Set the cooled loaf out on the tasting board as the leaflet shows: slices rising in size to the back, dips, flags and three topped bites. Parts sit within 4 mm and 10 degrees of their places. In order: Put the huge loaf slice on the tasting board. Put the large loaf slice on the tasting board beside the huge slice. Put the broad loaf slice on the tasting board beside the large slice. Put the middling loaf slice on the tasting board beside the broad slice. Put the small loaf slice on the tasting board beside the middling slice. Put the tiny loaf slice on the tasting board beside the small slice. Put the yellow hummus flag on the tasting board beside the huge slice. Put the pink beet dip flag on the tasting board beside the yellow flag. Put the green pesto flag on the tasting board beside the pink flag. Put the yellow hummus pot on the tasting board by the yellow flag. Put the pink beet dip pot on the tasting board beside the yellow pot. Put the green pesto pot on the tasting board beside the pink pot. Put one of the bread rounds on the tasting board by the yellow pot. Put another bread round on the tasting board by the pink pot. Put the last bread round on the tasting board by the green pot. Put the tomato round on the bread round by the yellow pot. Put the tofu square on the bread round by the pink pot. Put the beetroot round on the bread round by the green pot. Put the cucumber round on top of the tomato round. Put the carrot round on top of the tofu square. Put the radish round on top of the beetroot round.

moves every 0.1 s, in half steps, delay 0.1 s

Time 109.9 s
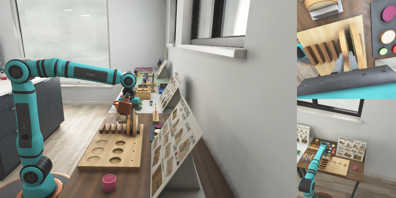C516 R473606515500600500600500499016

hold
hold
R498494500
R498474500
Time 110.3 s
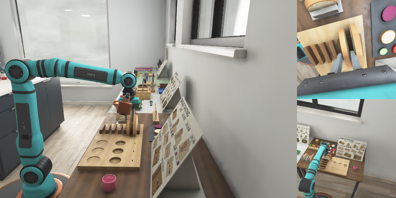C516 R473606515500600500600500499026

R498452500
R498430502
R498420504500498500500
R494428518500486500500
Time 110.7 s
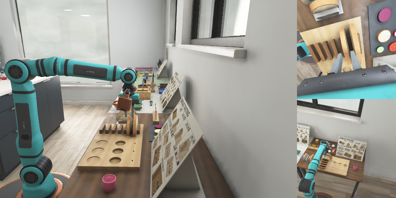C516 R473597515500600500600500499026

R492444532500474500500
R488462544500462500500
R487474551500454500500
R487484553502450500500
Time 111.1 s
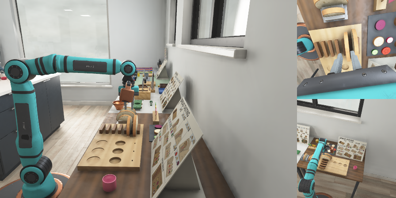C516 R472590521500600499599500517026

R487490555502450500500
R487492554502450500500
R485494554500450500500
R485496554501450498500
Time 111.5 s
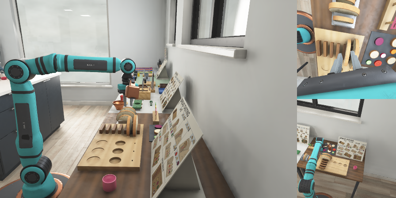C516 R470589529499600500590501543026

R485498555501450498500
R487498555501450498500
R487498556500450500500
R487498556500450500500
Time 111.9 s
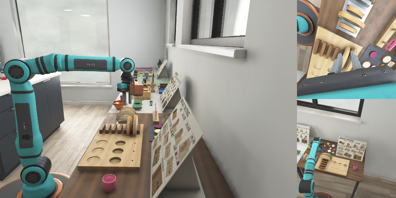C516 R468589538500600500574500567026

R486500555501450501500
R486500555501450501500
R485502554502450499500
R487504554502450499500
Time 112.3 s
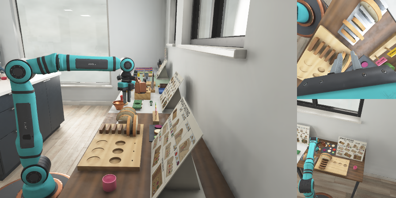C516 R467589547500600500553501585026

R486506553502450499500
R487510552500450500500
R486514552500450500500
R486520550500450500500
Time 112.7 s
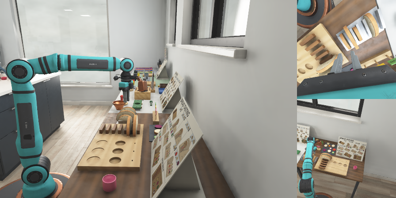C516 R465591556500600499527500596026

R488526545502450499500
R489536537502460500500
R492540527502470500500
R495532516
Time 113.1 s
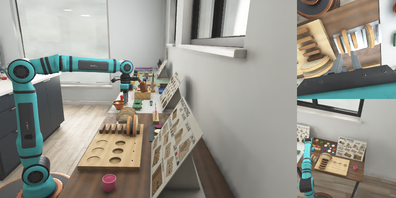C516 R463596562500600500504500600026

R496518508500492500500
hold
hold
hold
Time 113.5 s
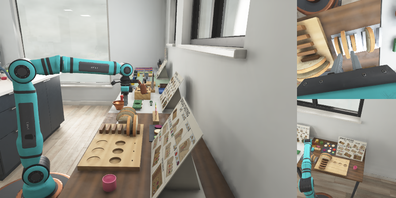C516 R463599563500600500500500600026

R498520498
R498542496
R498558496
R498562496
R498554498
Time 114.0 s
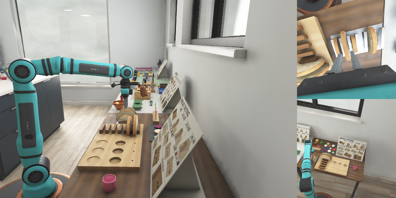C516 R463605563500600500500500600026

R498546498
R498528498
hold
hold
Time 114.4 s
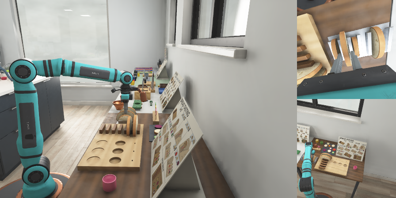C516 R463612563500600500500500600026

hold
R498498500
hold
R498498500500500500485
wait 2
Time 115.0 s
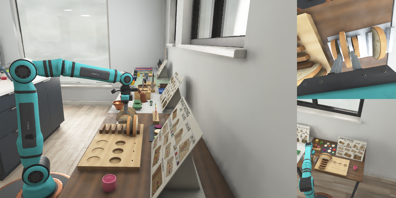C516 R463613563500600500500500600016

hold
R498490500
R500474500500500500495
R500456500
R498440498
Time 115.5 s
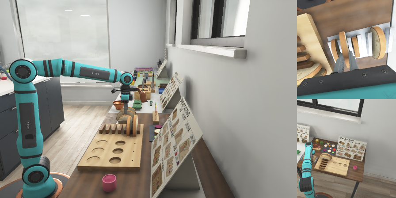C516 R463611563500600500500500600015

R498430498500504500500
R496424496500510500500
R494428492500518500500
R490434484500524500500
